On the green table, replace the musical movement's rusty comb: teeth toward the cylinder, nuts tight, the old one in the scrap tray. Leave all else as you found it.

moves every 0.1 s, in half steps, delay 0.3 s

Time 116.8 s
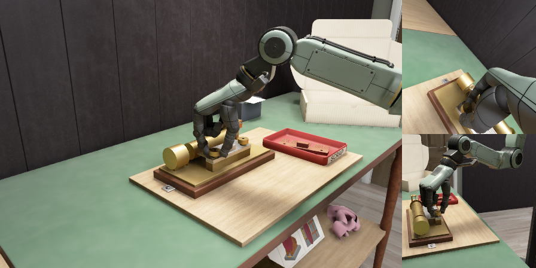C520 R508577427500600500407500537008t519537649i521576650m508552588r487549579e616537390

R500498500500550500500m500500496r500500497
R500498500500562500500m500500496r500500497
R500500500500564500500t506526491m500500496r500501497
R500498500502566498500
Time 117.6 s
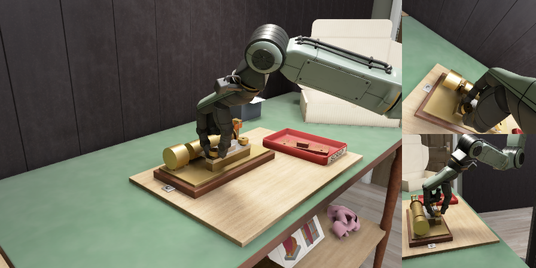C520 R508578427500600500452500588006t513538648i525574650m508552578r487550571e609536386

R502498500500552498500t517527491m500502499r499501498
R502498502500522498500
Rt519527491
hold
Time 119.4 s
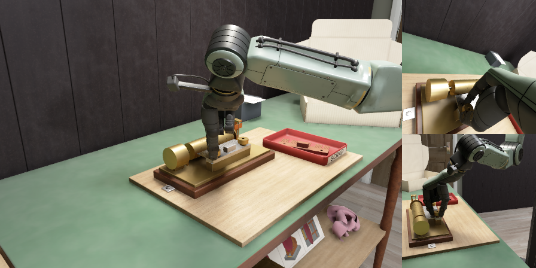C520 R507577427499600501501499600009t520537649i524575650m508554576r486551567e596531386

Rt500498500i500502500
Rt499494499i499507499m500499504r500499504
Rt499492499i498508499m500498508r500499506
Rt499495500i498505500m500498509r500499507
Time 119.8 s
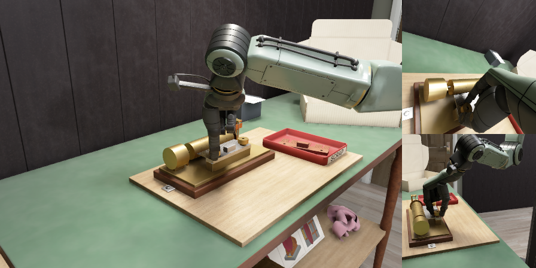C520 R508577427500600500503500600012t521535649i523577651m508554576r486551567e596531386

R500496500i498501500m499499508r501499507
R500480500m499500506r501499506
R502458500t500501500m500500503r501499504
R506438497501500508500m500501502r500499502
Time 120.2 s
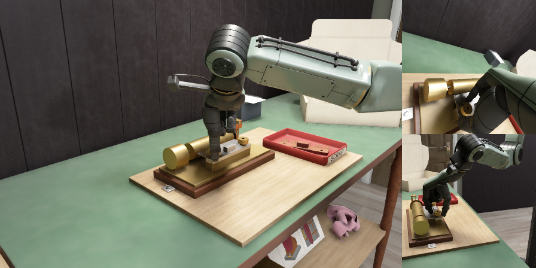C520 R508577427500600500503500600022t520528648i521584650m508552584r486550574e596531386

R513426494504500514500
R531424488506500519500r500500501
R545428485509500525500m500500501
R550438482511500527500
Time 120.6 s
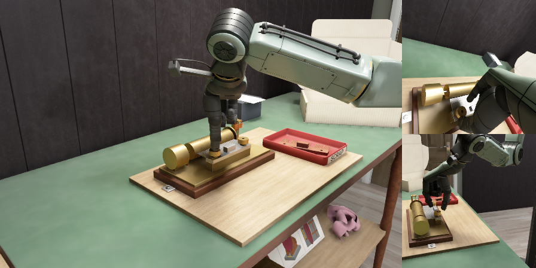C520 R508569427497600501503500600021t520528649i520584650m508552588r487549579e596531386

R550448482511500527500
R545464485509500527500
R539474486509500527500
R531480488511500529500
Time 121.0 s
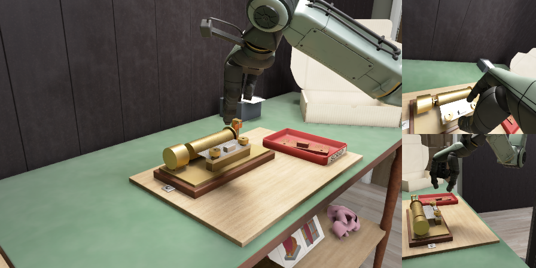C520 R517552424477597508503493600021t520528649i520584650m508552589r487549580e613537383

R523486491511500527500
R514494496506500517500
hold
hold
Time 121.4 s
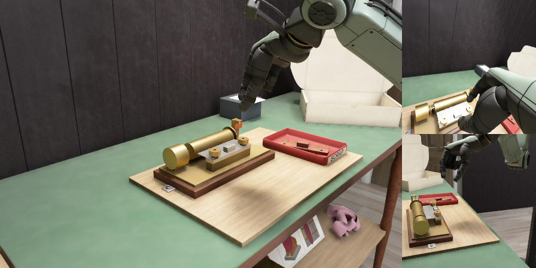C520 R524546422457589515505486599021t520528649i520584650m508552590r487549580e629540381

R498500500
hold
hold
hold
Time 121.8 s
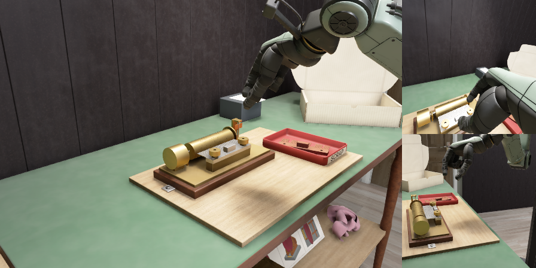C520 R525545421453587516506485599021t520528649i520584650m508552590r487549580e631540381

hold
hold
hold
hold
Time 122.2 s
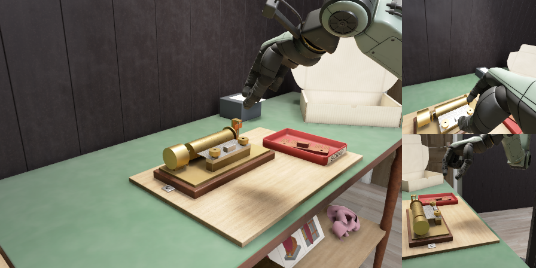C520 R525545421453587516506485599021t520528649i520584650m508552590r487549580e631540381

hold
hold
hold
hold
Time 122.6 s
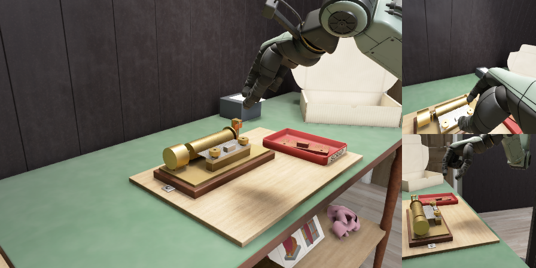C520 R525545421453587516506485599021t520528649i520584650m508552590r487549580e631540381

hold
hold
hold
hold
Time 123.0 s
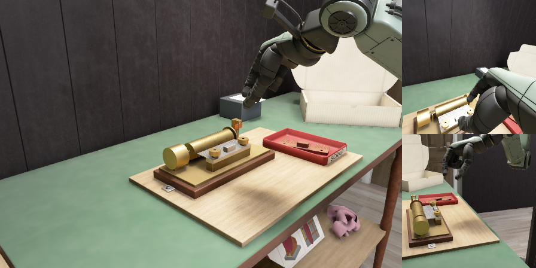C520 R525545421453587516506485599021t520528649i520584650m508552590r487549580e631540381

done
